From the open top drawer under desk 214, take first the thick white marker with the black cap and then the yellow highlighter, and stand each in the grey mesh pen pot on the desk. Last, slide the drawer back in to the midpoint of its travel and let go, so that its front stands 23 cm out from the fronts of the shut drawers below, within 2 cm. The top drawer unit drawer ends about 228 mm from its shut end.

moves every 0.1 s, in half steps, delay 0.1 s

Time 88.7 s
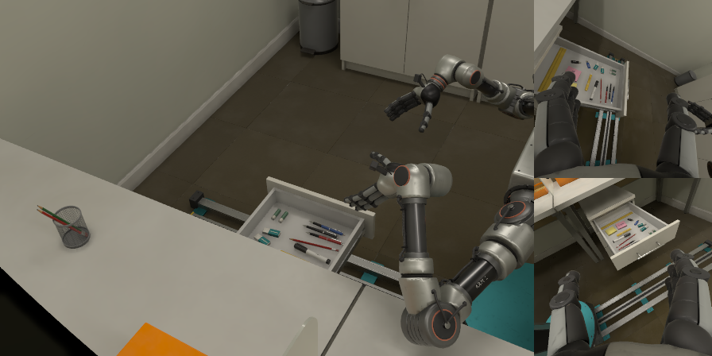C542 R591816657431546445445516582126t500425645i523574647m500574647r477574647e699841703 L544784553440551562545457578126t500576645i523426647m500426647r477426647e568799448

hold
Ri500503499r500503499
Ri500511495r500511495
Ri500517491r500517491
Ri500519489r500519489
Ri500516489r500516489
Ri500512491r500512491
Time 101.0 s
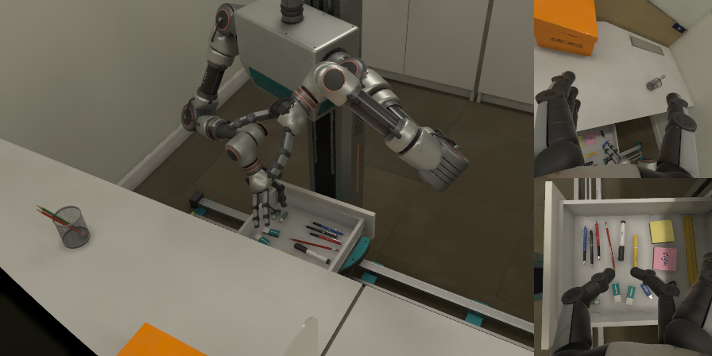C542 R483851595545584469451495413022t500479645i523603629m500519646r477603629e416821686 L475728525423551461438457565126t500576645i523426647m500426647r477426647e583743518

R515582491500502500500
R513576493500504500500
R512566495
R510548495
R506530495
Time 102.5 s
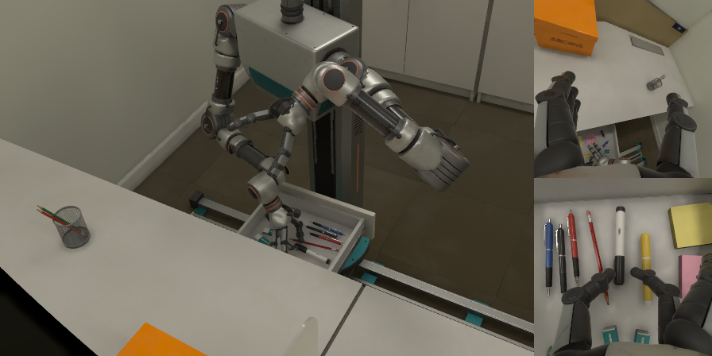C542 R495884587544584468448494415022t500479645i523603629m500519646r477603629e432826682 L475728525423551461438457565126t500576645i523426647m500426647r477426647e583743518

R504526498t500504500m500497500
R502516500t500506500m500495500
R498512502
Rt500505500m500495500
R498512498t500501499m500498499
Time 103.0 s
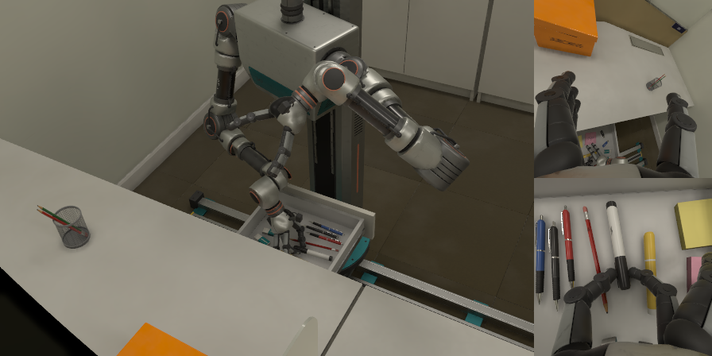C542 R496887587544584468448495415015t500483645i523603629m500515647r477603629e434826682 L475727526423551461438457566126t500576645i523426647m500426647r477426647e583743518

Rt500510496i500498502m500484493r500498502
Rt500519491i500496504m500471485r500496504
Rt500526487i500494505m500465478r500494505
Ri500494505m500467480r500494505
Ri500494505r500494505
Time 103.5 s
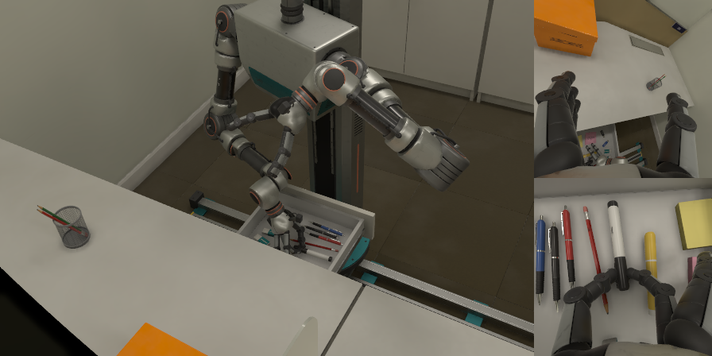C542 R496887587544584468448495415010t500484644i523598633m500512645r477599632e434826681 L475728526423551461438457566126t500576645i523426647m500426647r477426647e583743518

Rt500524488i500494505r500494505
Ri500493505r500494505
Ri500493504r500494505
R496508500i500495503r500493505
R496496500i500494503r500493505
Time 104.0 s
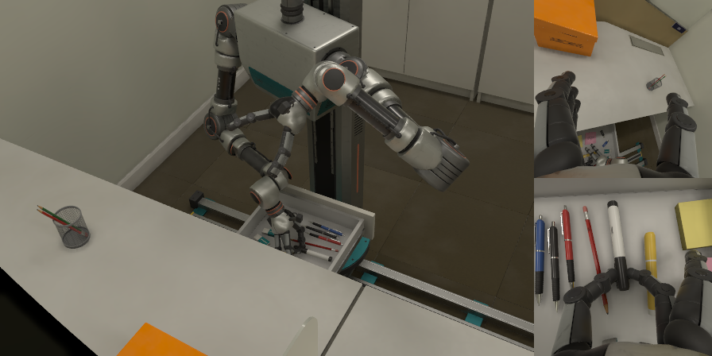C542 R496887586544584467448494415010t500484644i523588640m500512645r477596635e434826682 L475727526423551461438457566126t500576645i523426647m500426647r477426647e583743518

R496480500i500493504
R496456498498500504500
R492436497493498511500t500519492i500494503m500474486r500496502
R484418496488494517500t500515495m500480491r500497502e476492496
R477402494482492524500t500517493m500477488r500497502e469488489
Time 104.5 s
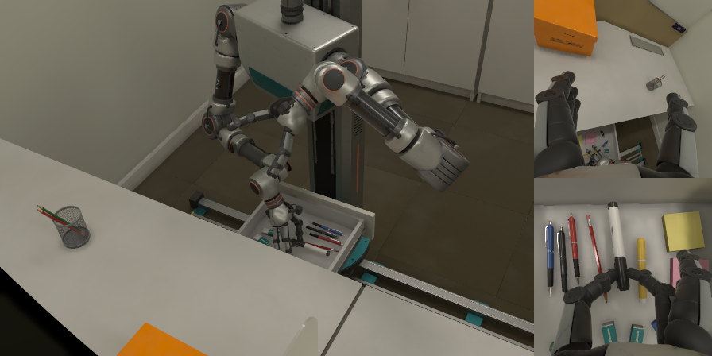C542 R494876586539585465449488415010t500484644i523580644m500512645r477588641e432826682 L475727525423551461438457566126t500576645i523426647m500426647r477426647e583743518

R473396492480492526500t500520491i500498501m500473485r500496502
R473394492481492528500t500522489m500470482r500499501
R473394490481490528500t500525487i500499500m500467479r500499500
R473394490481490528500e474480460
R473394492483492528500t500524488m500467480r500502498e474476456
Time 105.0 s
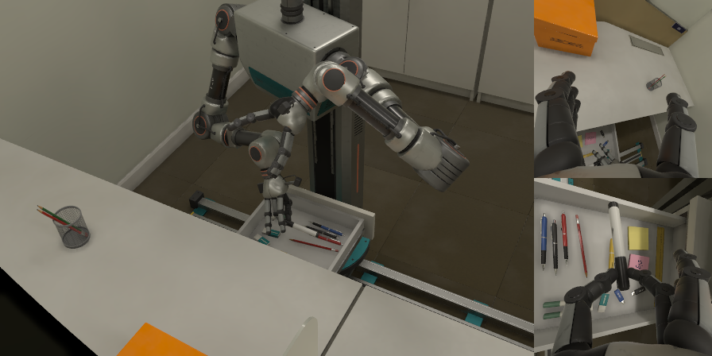C542 R486844584519584450465458416010t500484644i523577645m500512645r477583644e423821676 L475728525423551461438457565126t500576645i523426647m500426647r477426647e583743518

R471396491483492528500e475474452
R467398489483490528500e473470448
R463398489485490530500e471464445
R453400488487490531500e467456445
R446406485489490531500e461450447
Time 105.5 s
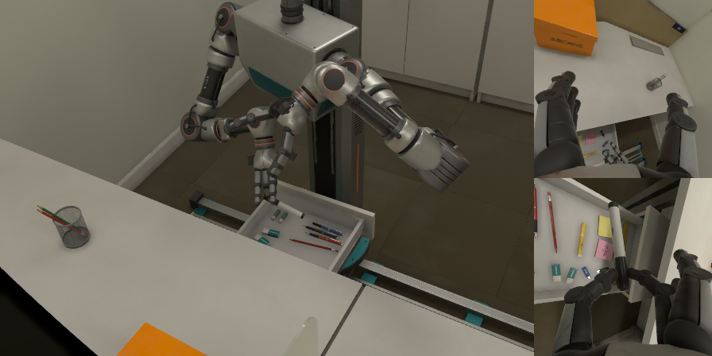C542 R477819582504579439483440422010t500484644i523577645m500512645r477583644e417815665 L475728525423551461438457565126t500576645i523426647m500426647r477426647e582743518

R440410484493488531500e455444450
R432414484497488530500e451438454
R426422483499488530500t500522490m500470483e446436465
R422428481501488530500t500521490m500471484r500505497
R416432480503488530500t500517493i500499500m500476488
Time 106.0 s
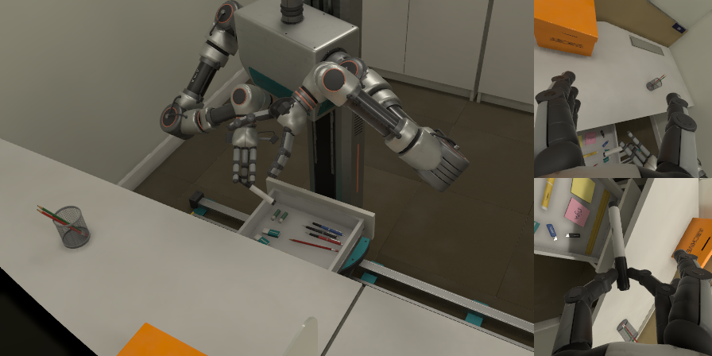C542 R456794577488575435513436424010t500484644i523577645m500512645r477584643e401796652 L475728525423551461438457565126t500576645i523426647m500426647r477426647e583743518

R412436480507488529500t500519491m500473485
R408444481509490529500t500522489m500469482e440422498
R408450479511490529500t500524488i500501500m500467480e424400507
R404454479511490529500e421382517
R400456479513490527500e434390524
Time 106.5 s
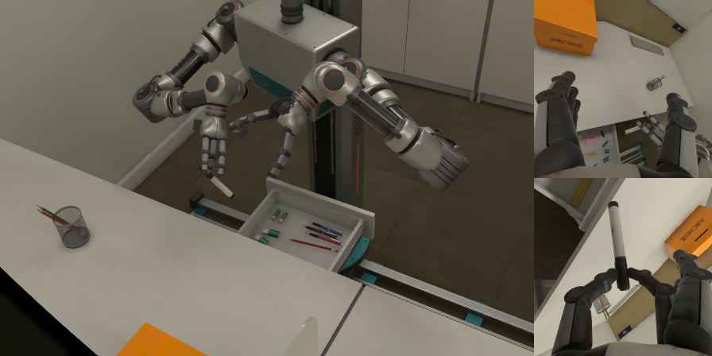C542 R433780572475575438536448422010t500484644i523577645m500512646r477587642e387777652 L475728525423551461438457565126t500576645i523426647m500426647r477426647e583743518

R400460479515490527500e452412525
R399466477517490527500
R399468477517490527500
R399468477516492525500
R398470480517492527500
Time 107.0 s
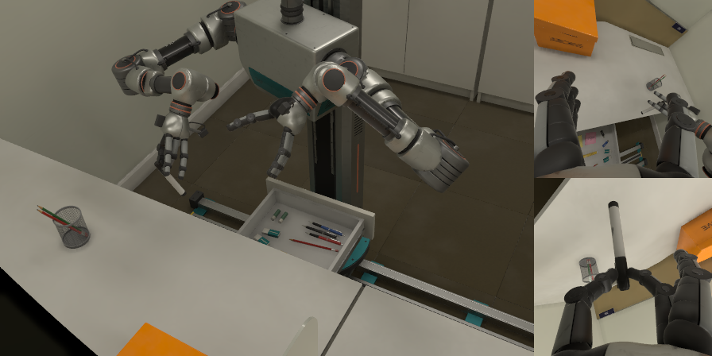C542 R402769565460575448555474420010t500484644i523578645m500512646r477587641e373752659 L475728525423551461438457565126t500576645i523426647m500426647r477426647e582743518

R400470479517490527500
R406472481516492525500
R418476482512494523500
R439482488510494517500
R461488492505496512500
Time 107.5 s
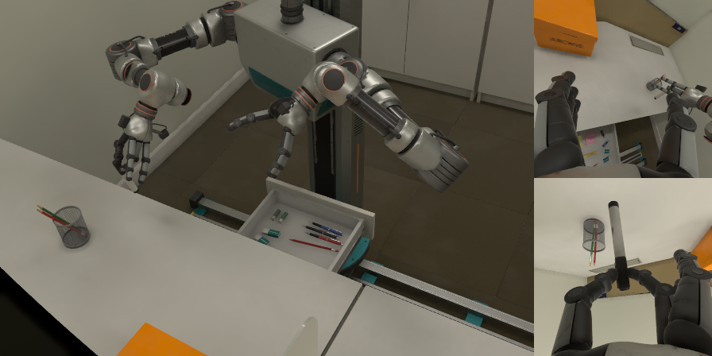C542 R379763561448573455563496423010t500484644i523578645m500512646r477587641e371743661 L475728525423551461438457565126t500576645i523426647m500426647r477426647e582743518

R482494496t500522489m500470482
R494498499500500502500t500516493i500498501m500478489r500501499
Rt500511496m500485494
hold
Rt500511496i500501500
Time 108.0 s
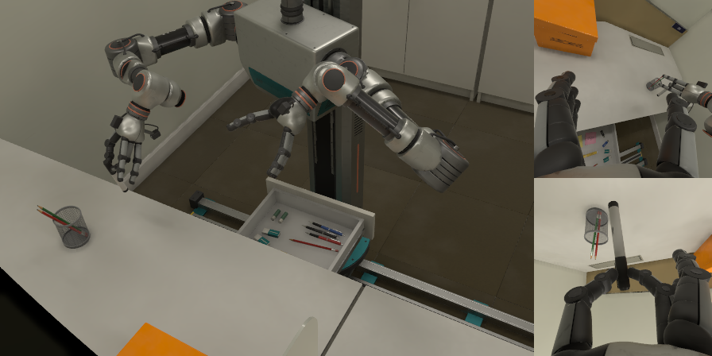C542 R375761560446571455564500423011t500484644i523576646m500513646r477584643e371741661 L475728525423551461438457565126t500576645i523426647m500426647r477426647e582743518

hold
R492502499498500500500
R477504494496500502500
R455506488494502505500e495500511
R432508482491502507500
R416510478487502507500t500512495i500500499m500483492r500505497
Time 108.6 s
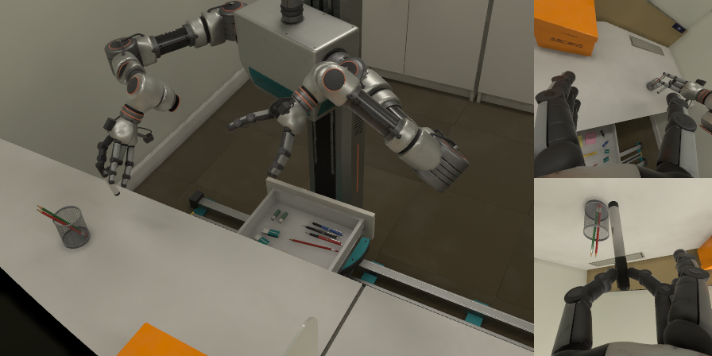C542 R368762558444569453563499423011t500484645i523577646m500513646r477583644e371741663 L475728525423551461438457565126t500576645i523426647m500426647r477426647e582743518

R405512475485502509500t500515494m500479490
R399516473485504509500t500518492m500475487r500505497
R401516473485504509500t500520491m500472485
R420526479487502509500t500522489m500469482
R449542487t500524488m500466479e501522508
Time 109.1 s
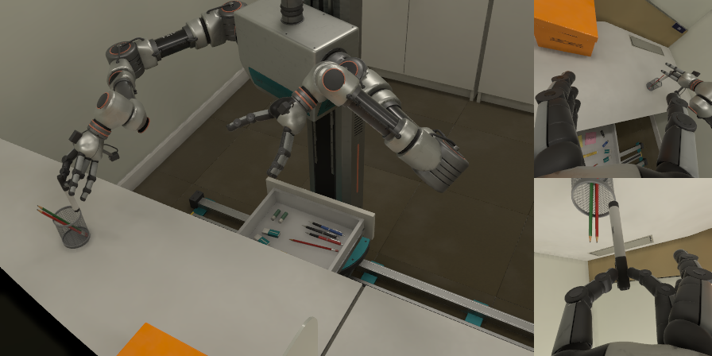C542 R342766551438558447561494421010t500485644i523577645m500513646r477588641e370746665 L475728525423551461438457565126t500576645i523426647m500426647r477426647e582743518

R473554494496500504500
R492558499t500524487m500465478
R500560500498500500500t500522489m500468481
R500562500t500516493i500498501m500476488r500499501
R500562500t500511496m500483493
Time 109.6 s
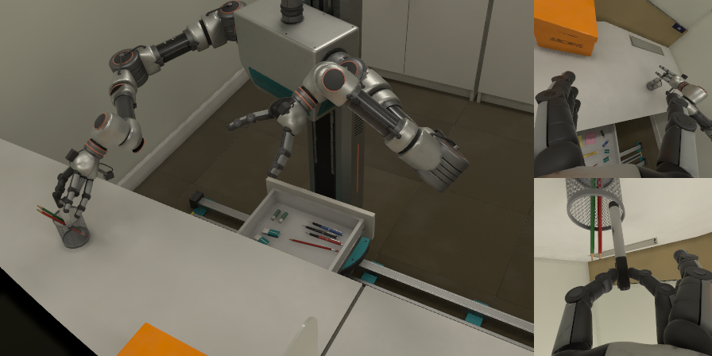C542 R337783550436555446561493421010t500485644i523577645m500513646r477588641e371756666 L475728525423551461438457565126t500576645i523426647m500426647r477426647e582743518

R500560500i500499501
R502554500r500501499
R500542500i500501500
R500526500t500506498m500491497r500501500
R500514500t500501500i500499500m500499500
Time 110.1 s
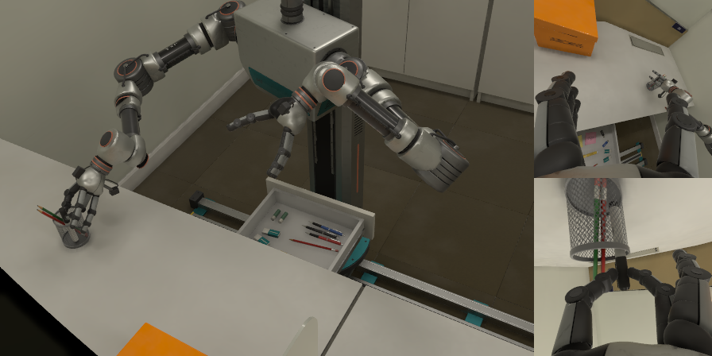C542 R337796550436555446561493421011t500484645i523577646m500513646r477589640e373763666 L475728525423551461438457565126t500576645i523426647m500426647r477426647e582743518

Rt500499500i500499500m500501500r500499501
Rt500498500m500501500
Rt500498499m500502499
Rt500497500i500502499m500503500r500501499
Rt500491500i500512494m500509500r500506496
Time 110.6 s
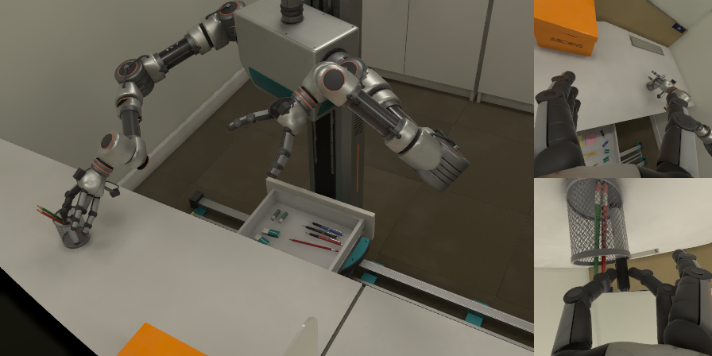C542 R337796550436555446561493421016t500482645i523576646m500516646r477587641e373764666 L475728525423551461438457565126t500576645i523426647m500426647r477426647e582743518

Ri500517491m500509500r500507495
Rr500508494
R500500500i500515490m500503500r500505496
Rr500505496
R500492500i500508494
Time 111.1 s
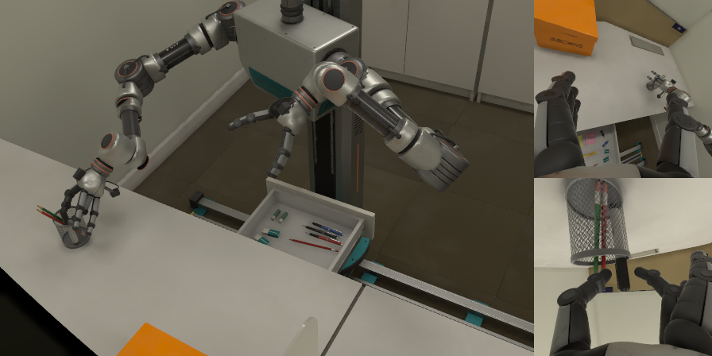C542 R337796550436555446561493421033t500474645i523597634m500525646r477593637e373764666 L475728525423551461438457565126t500576645i523426647m500426647r477426647e582743518

R500476500e494480501
R502456502i500502498r500504497
R507440505r500504497
R515426511i500501499r500504497
R530418519498500498500i500503497r500504496
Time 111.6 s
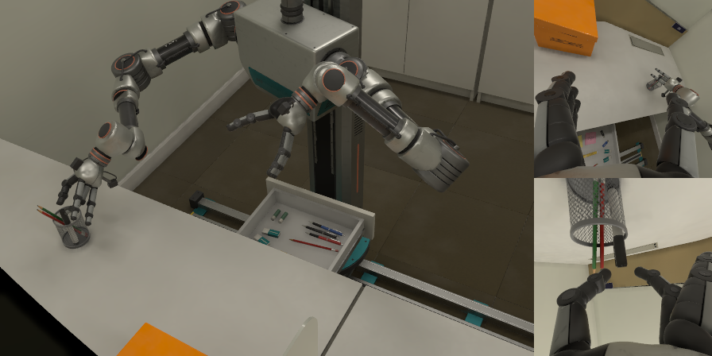C542 R339783551436555446561493421033t500473645i523600631m500525646r477598633e371757668 L475728525423551461438457565126t500576645i523426647m500426647r477426647e582743518

R553432527495502492500t500502500i500502498m500499500r500505496
R579468533493506485500t500507498i500501499m500490497r500503497e492492519
R596500535490508481500t500502500i500502498m500498500r500504496e497512514
R600518535490508479500t500505499m500494499r500503497e501526514
R600526535490506479500t500513496i500500499m500482494r500501499e505534510
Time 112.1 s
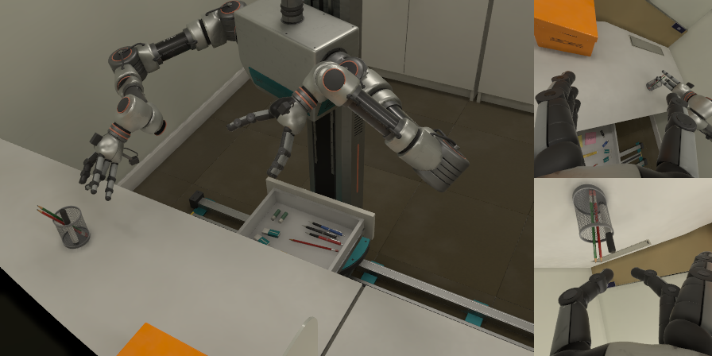C542 R360776560441559444556479420025t500477644i523600632m500520646r477598633e369757673 L475728525423551461438457566126t500576645i523426647m500426647r477426647e583743518

R600528535490506479500t500502500i500503497m500498500r500504496e507538507
R600528535488508477500t500498501i500503498m500506502r500502498e510540501
R600528533488508477500i500505496r500505495
R602528533490506479500m500506502
R602528533490506479500
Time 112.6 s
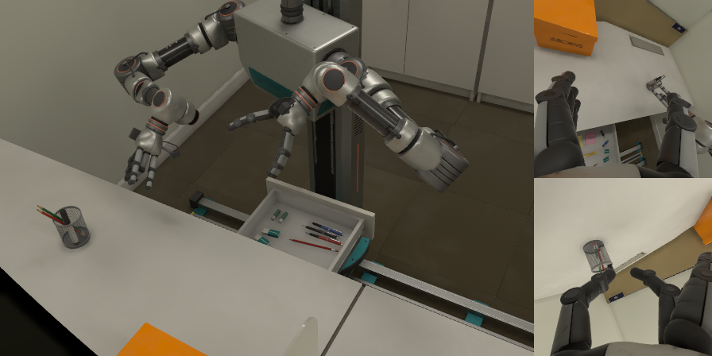C542 R388783569450563440545460420023t500479644i523602630m500520646r477598634e372768673 L475728525423551461438457565126t500576645i523426647m500426647r477426647e582743518

R602528535490508479500
R600532535490508477500i500501499e529550485
R599536531492508475500e531552485
R597540531492508475500e540558482
R595544529494510474500e545562484
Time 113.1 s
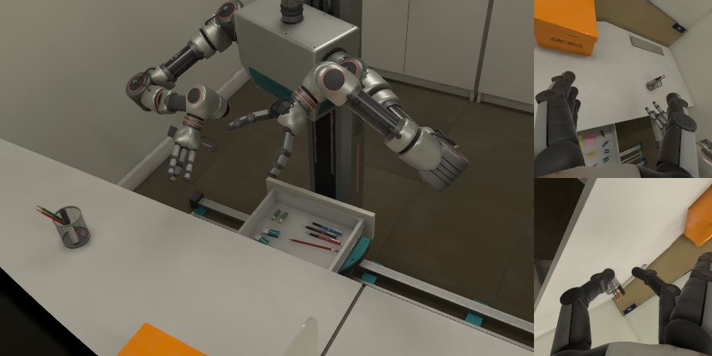C542 R412790577459566437531445422024t500479645i523601630m500520647r477598633e378779670 L475728525423551461438457565126t500576645i523426647m500426647r477426647e582743518

R593550527497510472500
R589556526499510470500
R585562526501510468500
R578566523501512466500
R574570521503512466500e550558519
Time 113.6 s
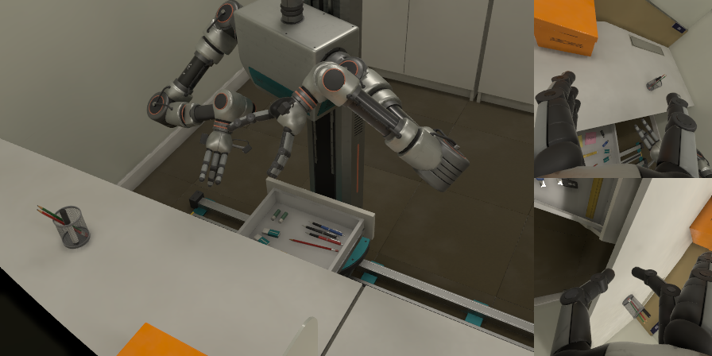C542 R439807585474575439503438422024t500478645i523601630m500520647r477598633e395801669 L475728525423551461438457565126t500576645i523426647m500426647r477426647e583743518

R570574518507510465500
R562576514507510465500
R555578513509510465500
R549578511511508465500
R545578510511508465500e528530542
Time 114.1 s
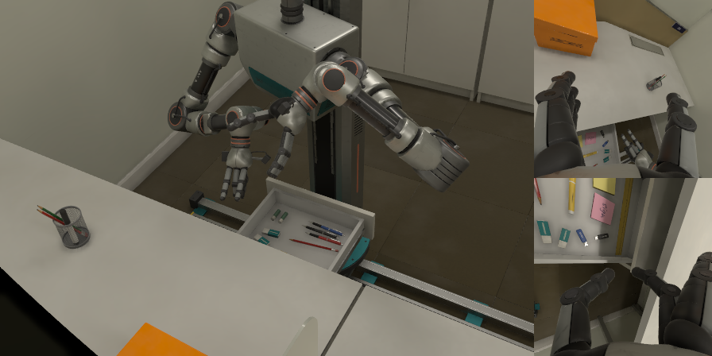C542 R456829589495585447476448418024t500478645i523601630m500520647r477598633e408814678 L475728525423551461438457565126t500576645i523426647m500426647r477426647e583743518

R541580508511508465500e524526542
R537582505511508465500r500502498e524522540
R530582503513508467500
R526582504513508467500r500505496
R524582502515508466500
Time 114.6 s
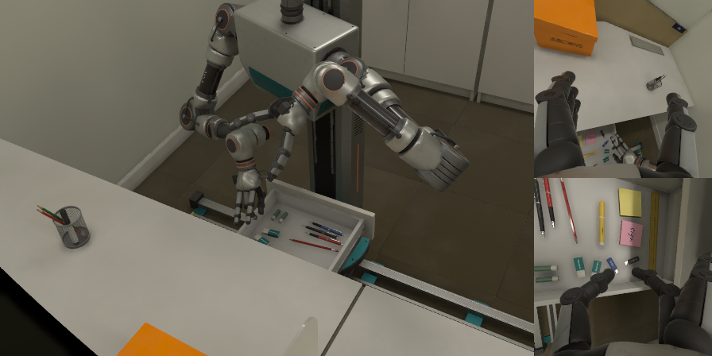C542 R466849591517588456457467416024t500478645i523601630m500520647r477597634e413819686 L475728525423551461438457565126t500576645i523426647m500426647r477426647e583743518

R522582500515506466500
R520578500513506467500
R514566501511506473500i500502498r500502498
R510550499508504481500e502502504
R506530499505502487500
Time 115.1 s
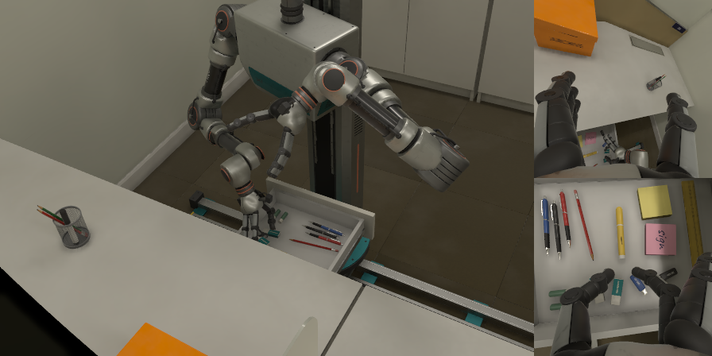C542 R472869591540585466445492417024t500478645i523601631m500520647r477601630e419822691 L475728525423551461438457565126t500576645i523426647m500426647r477426647e583743518

Rr500502498
hold
Rr500503497
hold
R506506495
R513516487
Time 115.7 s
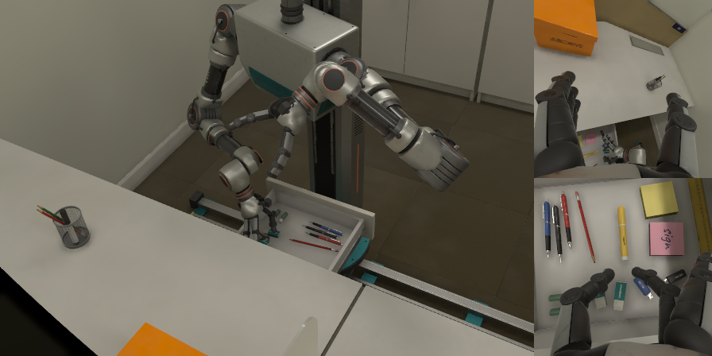C542 R472872591543584466445495417024t500478645i523601631m500520647r477601631e418822691 L475728525423551461438457565126t500576645i523426647m500426647r477426647e583743518

R522530478
R533542469498500500500
R531546471
R522542480
R511536491
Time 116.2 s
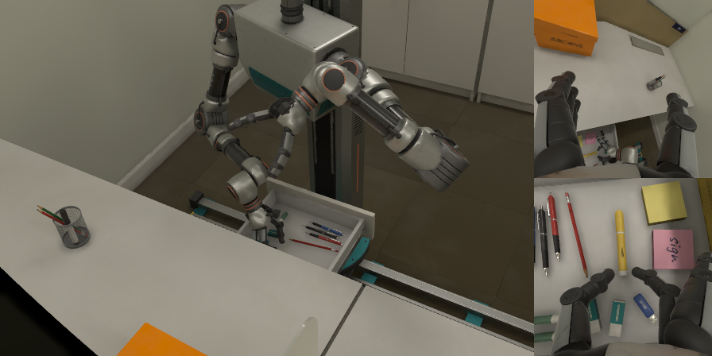C542 R479881585543584466445495417024t500478645i523601631m500520647r477601631e426824685 L475728525423551461438457565126t500576645i523426647m500426647r477426647e582743518

R506530495
R502522498t500504500i500502498m500495500r500502498
R500512500
Rm500495500
Rt500504501i500502498m500495500
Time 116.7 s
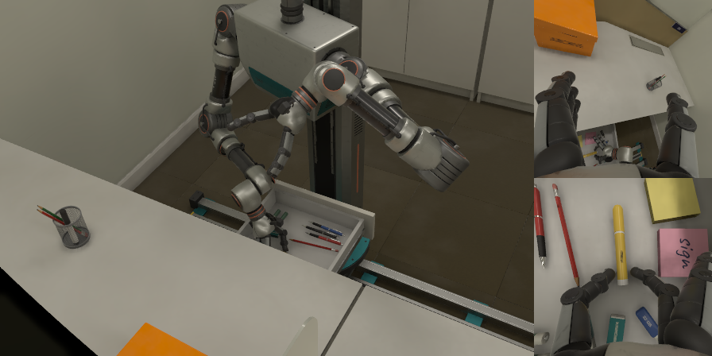C542 R481887583543584466445495417020t500480644i523601631m500517647r477600632e429825683 L475727526423551461438457565126t500576645i523426647m500426647r477426647e583743518

Rm500495500
Rt500504500m500495500
Rt500505500m500495500
Rt500506500m500499500
Rt500510496i500501499m500486494r500502499
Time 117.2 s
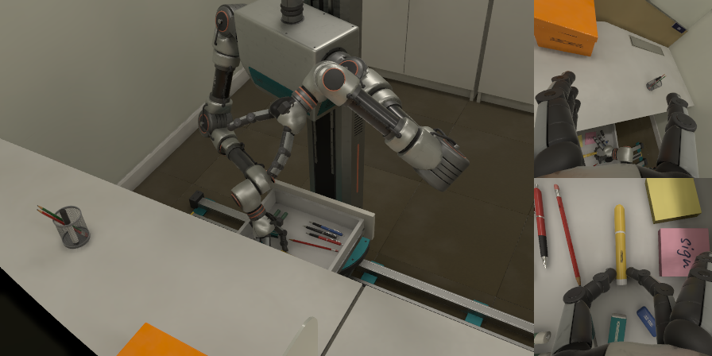C542 R481887584543584466445495417012t500481645i523600632m500512647r477600632e429825683 L475727526423551461438457566126t500576645i523426647m500426647r477426647e583743518

Rt500519491i500498501m500473484r500499501
Rt500526486i500495504m500463475r500495504
Rt500525487i500494504m500465477r500494505
Ri500496503r500494505
Ri500498502r500494505e481492490
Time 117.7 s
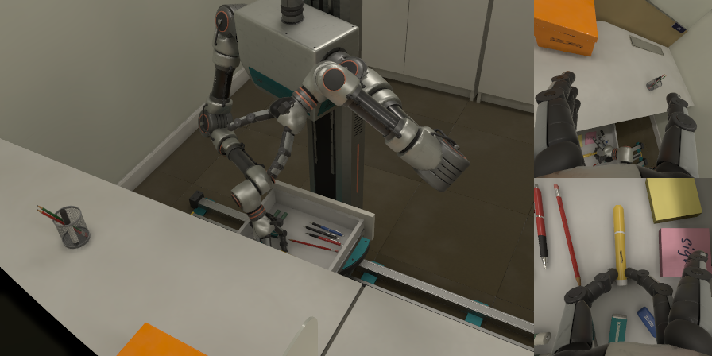C542 R481887583543584466445495417007t500484644i523591639m500510646r477596635e429825683 L475728525423551461438457565126t500576645i523426647m500426647r477426647e583743518

R498506498r500494504e454478476
Ri500499500e438468466
Rr500497502e438462460
Ri500497502r500496502e442460457
Ri500495503r500496502e448456455
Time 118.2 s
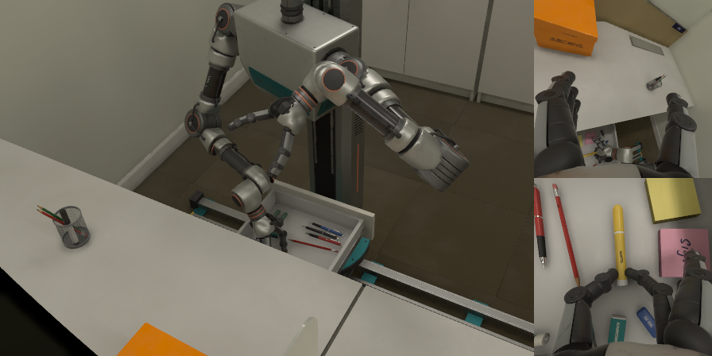C542 R481887583543584466445494417007t500485644i523588640m500510646r477589640e414817674 L475727525423551461438457565126t500576645i523426647m500426647r477426647e582743518

R498500502e458460460
R498488502i500498501m500465477r500496502e472474477
R498470500500498502500t500522489i500498501m500466479r500495502
R498448502497498506500t500517493i500497501m500474486r500494503
R500430502491496513500t500511496i500496502m500482492r500494503
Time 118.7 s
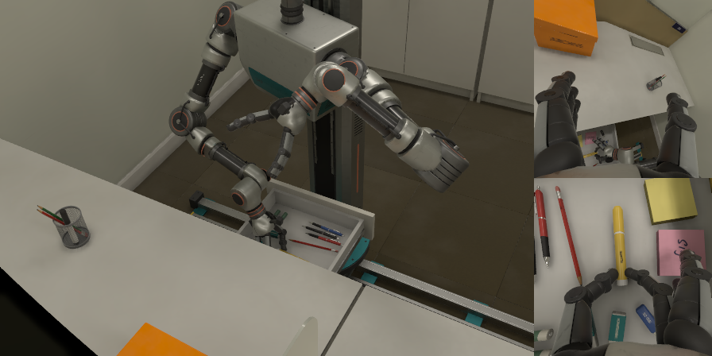C542 R480883583542584466445493417007t500485644i523583643m500510646r477581644e406810669 L475728525423551461438457565126t500576645i523426647m500426647r477426647e582743518

R500410502486492521500t500512495m500480490
R498396502482492526500t500516493i500497501m500476487r500498501e477478490
R498392504481492528500t500519492i500499500m500472484e478474480
R500392504481490530500t500521490i500499500m500469481e483474473
R500392504481490530500t500523488i500499500m500466478e489472465
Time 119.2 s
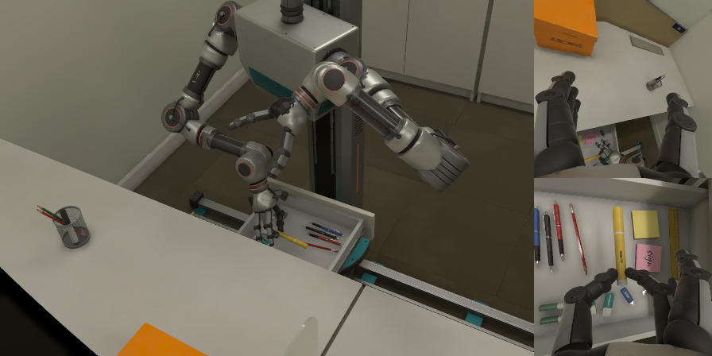C542 R480859584527586456453472416008t500484644i523579645m500510646r477577646e402806668 L475728525423551461438457566126t500576645i523426647m500426647r477426647e582743518

R498390502479490530500t500524488m500464477e490466457
R498390502481490530500e491462451
R494392503483490530500e495456446
R484394500483490532500e491448445
R476396496485488534500e487438443
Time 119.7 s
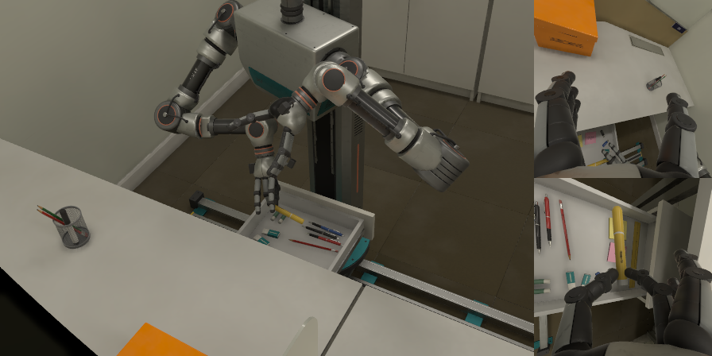C542 R478829585509581442473446420007t500485644i523578645m500509646r477577646e399797657 L475728525423551461438457565126t500576645i523426647m500426647r477426647e583743518

R463398493489488533500e477418444
R453402490493486533500e467402453
R443410487497486534500e463402467
R432418484499488534500e460406484
R424424481501488532500e456408502
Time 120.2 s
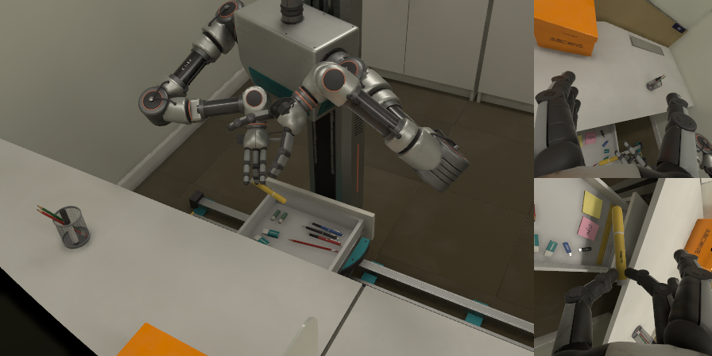C542 R465800583491575434504434425007t500485644i523578645m500509646r477577646e389769644 L475728525423551461438457565126t500576645i523426647m500426647r477426647e582743518

R418430480505488532500
R414438478507488529500
R409446476509488529500
R405454475511490527500
R401460475513490527500e468432539
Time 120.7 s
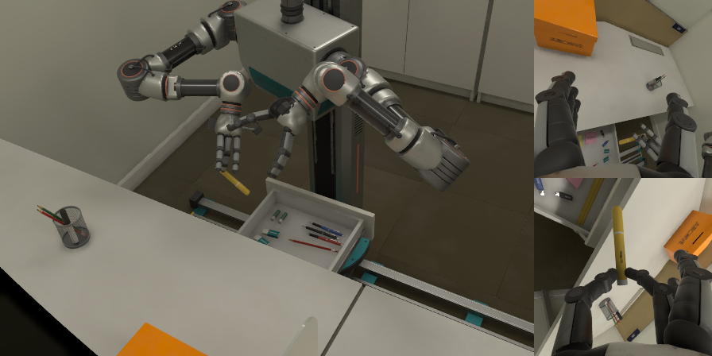C542 R444784578478574436529442424007t500485644i523578645m500509646r477577646e379751650 L475728525423551461438457566126t500576645i523426647m500426647r477426647e583743519

R401464475515490527500e472432539
R401466473514490525500
R399468473516492525500e481464532
R399470473516492525500e488470525
R399472473514492525500
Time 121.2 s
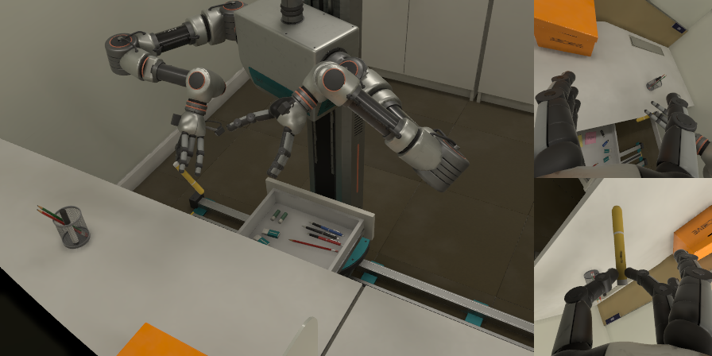C542 R416774571466575444548463420007t500485644i523578645m500509646r477577646e372736660 L475728525423551461438457565126t500576645i523426647m500426647r477426647e582743518

R399472473514492525500
R399474473516492525500
R401474473514492525500
R409476476512492523500
R424478481512494519500
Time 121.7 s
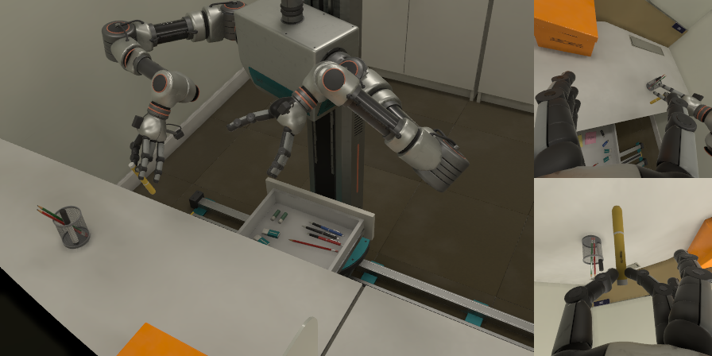C542 R388767563453574452560488421007t500485644i523578645m500509646r477577646e370727664 L475728525423551461438457565126t500576645i523426647m500426647r477426647e582743518

R447486487509496513500e502480502
R469490491505496508500t500522489m500466478
R485496495500498504500t500520491i500499500m500469481
Rt500514494i500498501m500477488r500499500
Rt500510496m500483491
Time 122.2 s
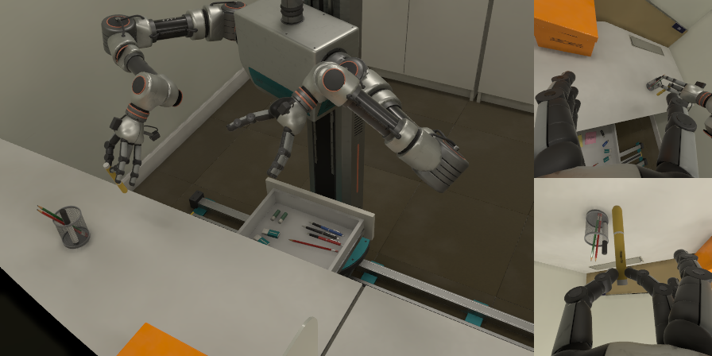C542 R374763560447572455564500423007t500484644i523577645m500510646r477577646e371723665 L475728525423551461438457565126t500576645i523426647m500426647r477426647e582743518

hold
R496500500i500501500r500501500
R480502502498500502500
R458506502495500507500
R434508502493500509500
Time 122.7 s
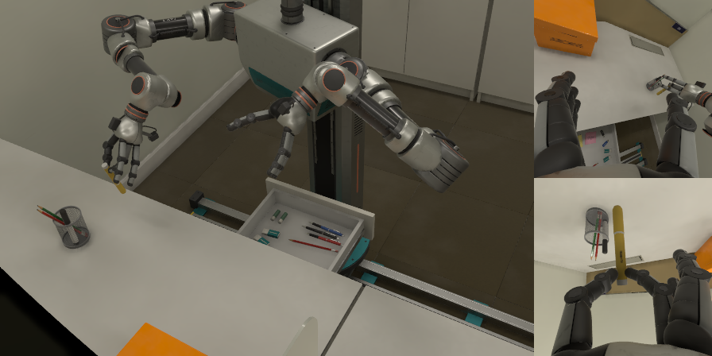C542 R373763560446571455564500423008t500484644i523577645m500510646r477577646e370724666 L475728525423551461438457565126t500576645i523426647m500426647r477426647e582743518

R416510502491500511500
R402512503489500513500t500512496m500481491r500500499
R398514504487500513500t500514494m500477488e485522538
R398516504487500513500t500517492m500474485r500501499
R410522504489500513500t500520491m500470483
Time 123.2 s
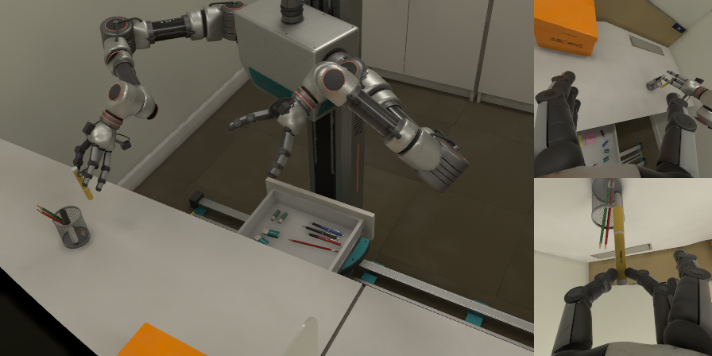C542 R349766561439561449564500423008t500484645i523577645m500510646r477577645e367730674 L475728525423551461438457565126t500576645i523426647m500426647r477426647e582743518

R440540504493500509500t500522490m500468480
R470552501t500524488m500465477
R488558499498500502500
R498558500t500520491m500470482r500499501
R502560500t500514494i500498501m500478488r500497501
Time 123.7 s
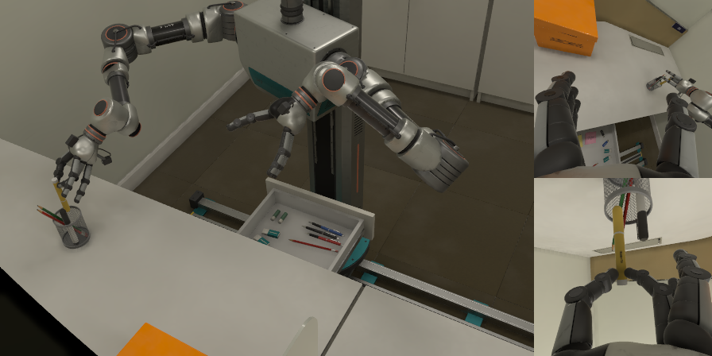C542 R335777561435554447564500423007t500485644i523577645m500509646r477578645e365739677 L475728525423551461438457565126t500576645i523426647m500426647r477426647e582743518

R500562500t500510496m500483492r500498501e504530496
R500562500i500499500e504528498 Le502500500
R502556502i500501499r500501500e504532496
R500544500e504528498
R500530500t500507498i500501500m500489496e502514502
